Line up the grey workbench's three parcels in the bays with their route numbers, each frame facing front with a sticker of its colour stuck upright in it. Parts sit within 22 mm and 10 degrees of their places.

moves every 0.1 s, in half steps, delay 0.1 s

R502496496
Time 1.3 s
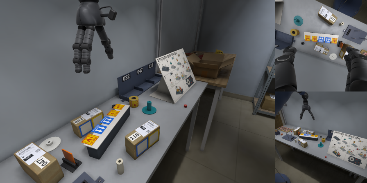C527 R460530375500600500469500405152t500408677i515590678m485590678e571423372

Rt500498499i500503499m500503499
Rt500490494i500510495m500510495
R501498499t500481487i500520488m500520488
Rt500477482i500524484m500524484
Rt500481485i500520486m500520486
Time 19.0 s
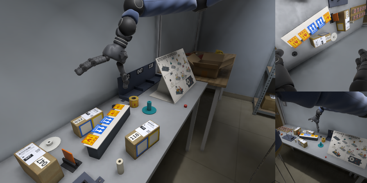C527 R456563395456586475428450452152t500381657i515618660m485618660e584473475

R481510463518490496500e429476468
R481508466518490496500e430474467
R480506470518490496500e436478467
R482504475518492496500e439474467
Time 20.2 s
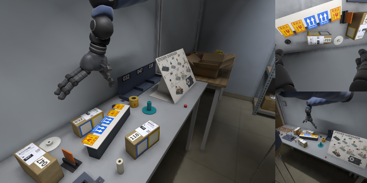C527 R443566382465593504439480424152t500381657i515618660m485618660e545454454

R484488498517494500500e465474469
R484486501517494500500e467476468
R484484501517494500500e468474469
R484484501516494502500e471472470
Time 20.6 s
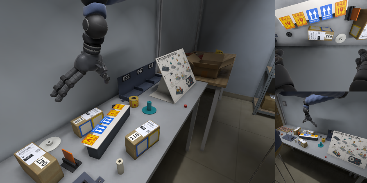C527 R439564383464592513443490419152t500381657i515618660m485618660e537448447

R486484502514496503500e477474475
R486482502514496503500e478478477
R489484503514496500500e477482475
R489482503511498500500e481482477
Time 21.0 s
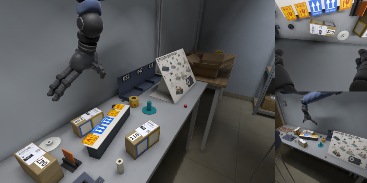C527 R435561384462590522446498416152t500381657i515618660m485618660e532441442

R487482504510498502500e483482483
R489486503510496502500e485486484
R493488501510498502500e483490483
R491484503510498502500e483488483
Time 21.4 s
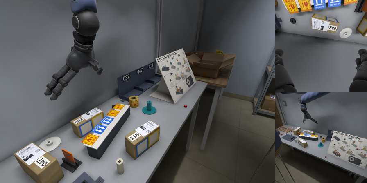C527 R432558385461588528448504415152t500381657i515618660m485618660e528437438

R496490501508498500500e488492484
R494488500506498500500
R497490500504500502500
R497492500504500502500
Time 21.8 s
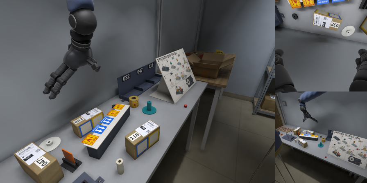C527 R430556386460586532449509414152t500381657i515618660m485618660e526433434

R499492499
hold
hold
R501498499
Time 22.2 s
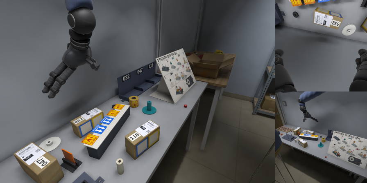C527 R430555387459585534449510414152t500381657i515618660m485618660e525433434

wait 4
R502494496
R503494494
hold
hold
hold
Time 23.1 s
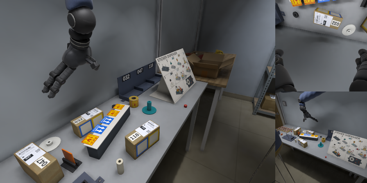C527 R430555387459585534449510414152t500381657i515618660m485618660e525433434

R509512492500502500500t500508507i500492505m500492505
R517532486499506501500t500512510i500487508m500487508
R529556478496510504500t500512511e494542497
R536574471494512506500t500512509i500491506m500491506e495554491
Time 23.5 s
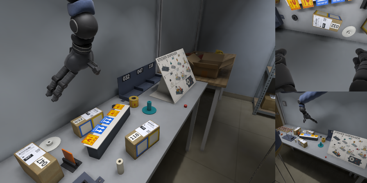C527 R432560385460585534447508416152t500389664i515610666m485610666e525435433

R542584469493514507500t500512509i500487509m500487509e496562490
R540582470493514507500t500513508
R530562477497510506500t500505503i500489507m500489507
R522542485497506503500t500505502i500494503m500494503
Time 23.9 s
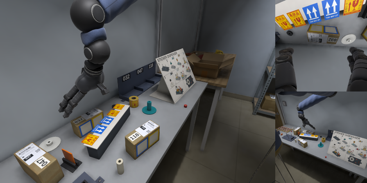C527 R440578379459585534438502422152t500403674i515597674m485597674e524447431

R513518490499504501500
R504502496t500512505i500492503m500492503
Rt500498499i500499500m500499500
Rt500512505i500489505m500489505
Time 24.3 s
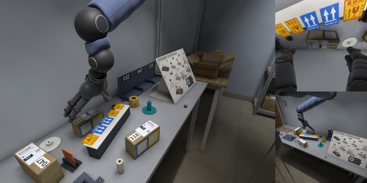C527 R442582378459585534436501423152t500410677i515591677m485591677e523452430

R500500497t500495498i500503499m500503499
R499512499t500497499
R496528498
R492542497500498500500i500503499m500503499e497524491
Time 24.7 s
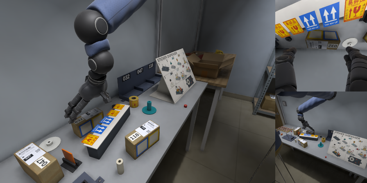C527 R442584378459585534436501423152t500408676i515591678m485591678e523453429

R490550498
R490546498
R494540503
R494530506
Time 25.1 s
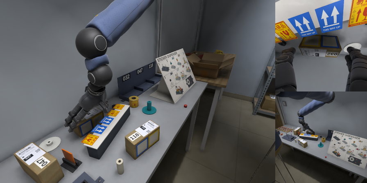C527 R439595378459585534437501423152t500406675i515593677m485593677e522460426

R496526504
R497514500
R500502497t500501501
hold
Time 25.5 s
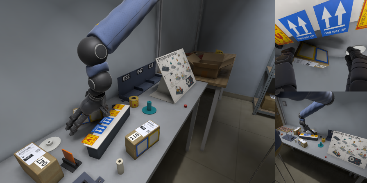C527 R438600379459585534437501423152t500405675i515593677m485593677e523464426

hold
R504480496e499490501
R507466493e498478507
R509456492e500476508
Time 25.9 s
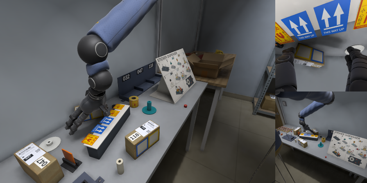C527 R439598379459585534437501422152t500406676i515593677m485593677e523463426

R511454495500504500500e501482507
R501462507500512500500e497486500
R492474521499520499500
R483478538499532499500
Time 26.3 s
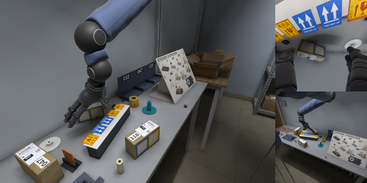C527 R439590380461585536432500426152t500406676i515593677m485593677e523457427

R480476549500540497500
R480476552501540499500
R482478548503538500500e480490470
R488482534503530500500e477480467
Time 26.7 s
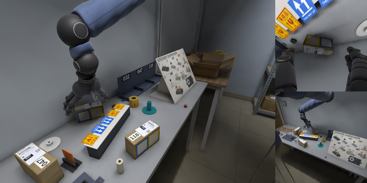C527 R436586391473586544415500448152t500406676i515593677m485593677e521458425

R491484520504520502500e480482470
R497490511503510500500e489492483
hold
hold
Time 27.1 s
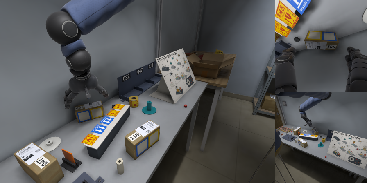C527 R434583396479585548409500459152t500406676i515593677m485593677e517454420

hold
hold
R500508497506500503500t500504501i500495501m500495501
R500520497514500506500t500509503i500494502m500494502
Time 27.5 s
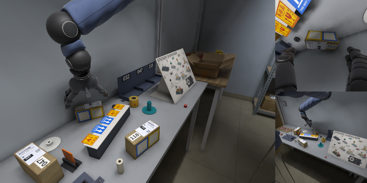C527 R434584396479585549409500459152t500406676i515593677m485593677e517454420

R501534499520500509500t500504500i500497501m500497501
R500542497525500512500t500508503i500492503m500492503
R501542499524500511500t500516505i500485504m500485504
R501534499515500507500t500498499i500501499m500501499
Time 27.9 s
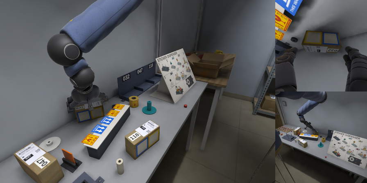C527 R434592396474575561409501460149t500414678i515585679m485585679e514461411

R500528506507500504500
R498528510504500502500t500489495i500509497e498522483
R497524508t500495498
R497520503i500501500
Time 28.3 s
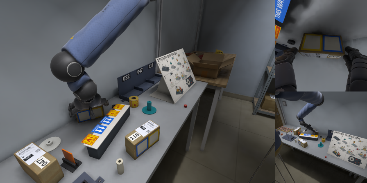C527 R433599399472571565408501460152t500411677i515588678m485587678e512467405

R501510501
R501502499
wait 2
Rt500505500i500496500m500495500
Rt500506500i500495500
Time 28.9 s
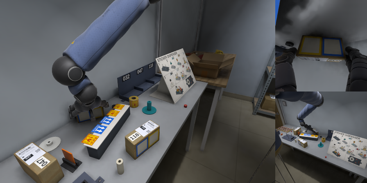C527 R432601399472571565408501460152t500411677i515587678m485587678e512469404

Rm500495500
Rt500504500i500496500m500495500
Rt500503500i500496500m500495500
Ri500496500m500495500
Rt500503500i500496500m500501500
Rt500499500i500501500m500499500
Rt500504502i500497501m500495501
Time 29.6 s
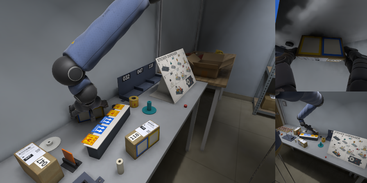C527 R432601399472571565408501460139t500418676i515580678m485580678e512469404

Rt500509503i500492502m500490502
Rt500514503i500489502m500488502
hold
Rt500513502i500489502m500487502
hold
Rt500511502i500489502
R503494497
R510480493
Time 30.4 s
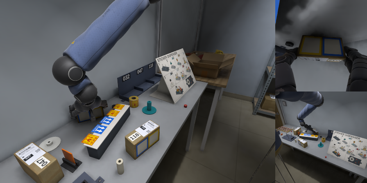C527 R432601399472571565408501460134t500422677i515578679m485578678e512469404

R519460488
R526440487499494501500
R534424490500490503500e510448546
R545406496498486507500e518428563
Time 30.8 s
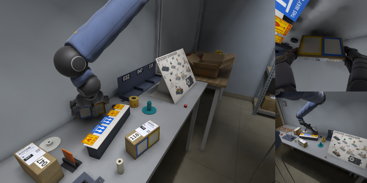C527 R437592397469571564410499457134t500422677i515578679m485578678e513464409

R558394495495484510500e530418581
R568390496490486515500e546420595
R574396496484492521500e557430598
R581404495477500528500e568444601
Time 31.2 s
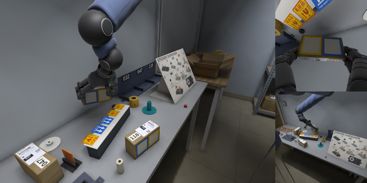C527 R449570396455570555416487448134t500422677i515578679m485578678e520446426

R588412494471506533500e575452597
R592432493465514536500e573462585
R588452491459520536500e576484583
R579468491457524533500e580504579
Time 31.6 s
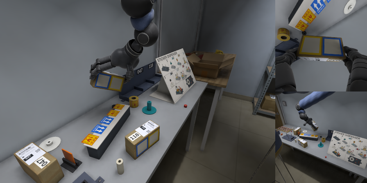C527 R467553395440568542420455460134t500422677i515578679m485578678e535435445

R578490492454526530500e587528580
R574496494454528527500e593536578
R571502493454530524500e597544576
R565508490456530523500e600542571
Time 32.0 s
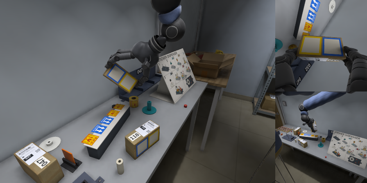C527 R483551394432566532429430496134t500421677i515578679m485578678e552439461

R560518487458528520500e607544567
R548514487466522516500e609536560
R536510488474516511500e599528549
R529506489479514506500e581518539
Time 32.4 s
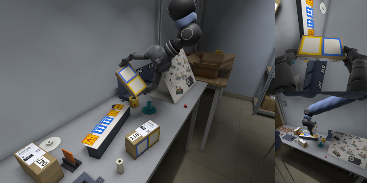C527 R495556393429565527442424529134t500421677i515578679m485578678e571448473

R526502487481512507500e561498530
R524504485481512507500e549488525
R522506488481512507500e534480515
R520506489479512506500e513464507
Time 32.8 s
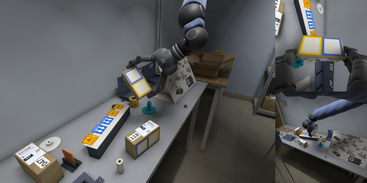C527 R501559392429565525450427546134t500421677i515578679m485578678e584452479

R520508492479512506500
R521508494481514507500e479470492
R523512495481514507500e478490491
R521514496480516508500e492520491
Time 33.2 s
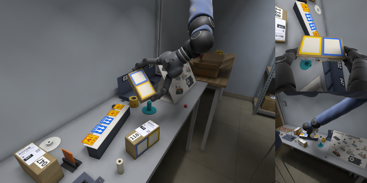C527 R506562391428566523458433561134t500421677i515578679m485578678e583448479

R526520498477518508500e510550499
R527522496477520508500e521566499
R530524497476522509500e518570496
R541538497467528509500e516580491
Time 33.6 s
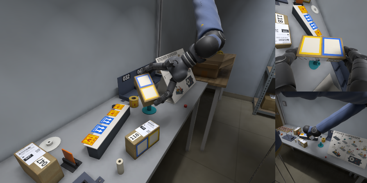C527 R512568391429567522471444577134t500421677i515578679m485578678e584457478

R551552496460536510500e523592486
R555562494457542510500e530596485
R557566493459544509500e532592484
R558570495462544509500e529586481
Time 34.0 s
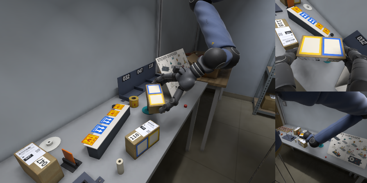C527 R523580390431569521498469595134t500421677i515578679m485578678e588475475

R558572495463544507500
R550564494470538506500e551570490
R540556493477532505500e572568498
R526546495486520502500e569546500
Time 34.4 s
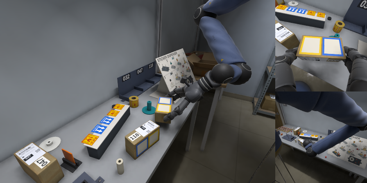C527 R535596389434571524529495596134t500421677i515578679m485578678e595494471

R516538496493510501500e554524504
R506528494e537512504
R503518494e527504505
R502508496e518496508
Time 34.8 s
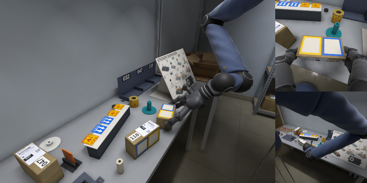C527 R537604389435572525536500593134t500421677i515578679m485578678e606503470

hold
hold
R502496496500500500500
hold
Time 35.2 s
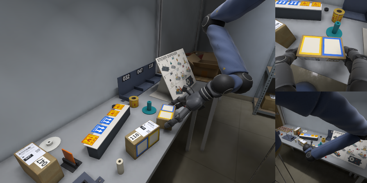C527 R537605389435572525536499593134t500421677i515578679m485578678e608504470

hold
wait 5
Rt500508502i500492502m500490502e513492507
R503498497t500503501i500497501m500497501e525494509
R503498497t500499500i500501500m500501500e529494511
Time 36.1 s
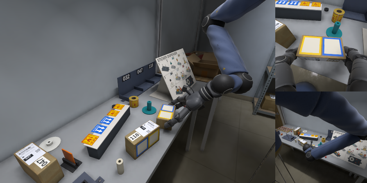C527 R537605389435572525536499593134t500421677i515578679m485578678e609505469

Rt500498500i500502500m500502500e528496509
Rt500497500i500503500m500503500e525496509
R503494494t500496500i500504500m500504500e527498508
R506486494t500495501i500507500m500508500e529498508
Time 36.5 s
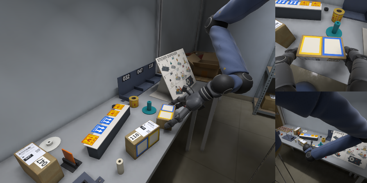C527 R537605389436572525536499593141t500418677i515581678m485581678e614506470

R510476493t500494500i500505500m500506500e532498508
R513468493m500503500e539502507
R516462491e549510503
R520448489e561518497
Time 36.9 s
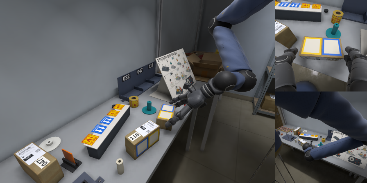C527 R539601389436572525536499593152t500411677i515588678m485588678e620508470

R523440489e568522493
R520448492e563522490
R514460492e551520490
R507478493e530510494
